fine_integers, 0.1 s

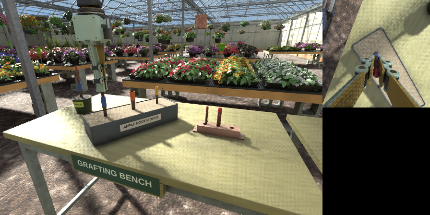R 854 112 1017, 0 0 -100, 95 31 0, 11. Camera 335 -364 1173, 86 37 -36, 39 -92 -2
85387,11159,101683,-18368,-25446,-11,1055

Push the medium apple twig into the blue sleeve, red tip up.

85387,11163,101683,-18369,-25433,-16,2182
